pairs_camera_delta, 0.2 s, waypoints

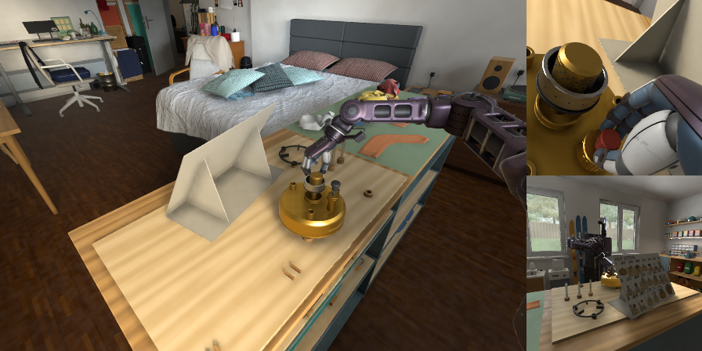R 156 0 761, 5 90 43, -99 10 -9, 13, tips 12 28 104, 20 53 105, 5 52 105, -8 34 51, -17 34 46. Base. Camera 573, -1 -82 -58

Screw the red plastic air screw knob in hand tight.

position x=+0 y=+0 z=-1 rotation rx=+0.2 ry=+18.2 rz=+14.1 grip=-12 thumb thumb_x=+2 thumb_y=+14 thumb_z=-5 index index_x=-1 index_y=-6 index_z=-2 middle middle_x=+0 middle_y=-7 middle_z=-3 ring ring_x=+0 ring_y=+0 ring_z=-2 little little_x=+0 little_y=-1 little_z=-1 | base forward=+0 left=+0 turn_left=+0.0
